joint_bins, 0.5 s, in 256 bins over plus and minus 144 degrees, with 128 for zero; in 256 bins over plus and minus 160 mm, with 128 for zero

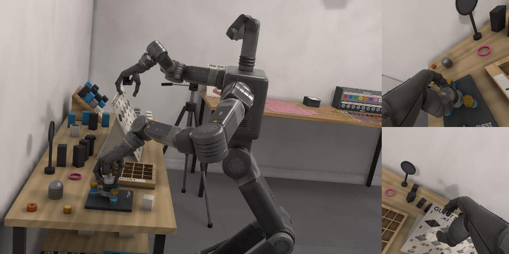R joints 86 22 -66 106 54 -103 70, 483 -34 313, 0 0 -100, 100 3 0, 45, tips 15 17 124, 24 77 125, 7 77 126, -10 40 66, -21 40 59. L joints 31 75 -48 121 34 -69 73, 413 378 89, 0 1 -100, -93 -38 0, 34, tips 15 -23 124, 23 -71 125, 6 -72 125, -10 -40 62, -21 -40 56. Torso joints 330. Base. Camera 41 1668 690, 8 -96 -27, -98 -12 14

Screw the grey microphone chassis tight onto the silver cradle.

128 128 128 128 128 128 128 118 128 128 128 128 128 128 128 128 128 128 128 128 128 128 128 130 133 126 119 161 151 72 49 128 128 128 128 129 128 128 129 128 128 128 126 127 128 126 128 128 128 128
